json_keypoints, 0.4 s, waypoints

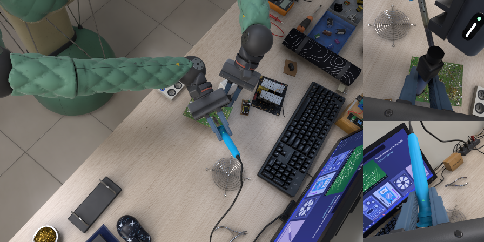R 1018 -19 205, 93 -30 -19, -35 -89 -30, 19. L 944 96 151, 16 -56 -82, -96 -26 -1, 18. Base. Camera 1111 -374 1036, -23 33 -92, 72 69 7
{"right": {"points": [905.6, 17.0, 228.1, 1024.5, -1.5, 211.1, 1011.0, -36.4, 199.4]}, "left": {"points": [925.0, 162.4, 249.1, 925.9, 90.6, 151.1, 962.5, 100.6, 151.4]}, "base": [0.0, 0.0, 0.000]}

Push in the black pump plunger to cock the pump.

{"right": {"points": [914.3, 37.0, 181.9, 1025.0, 3.9, 148.0, 1015.6, -11.7, 138.6]}, "left": {"points": [908.1, 201.1, 224.1, 931.4, 113.1, 145.3, 950.4, 120.6, 145.2]}}
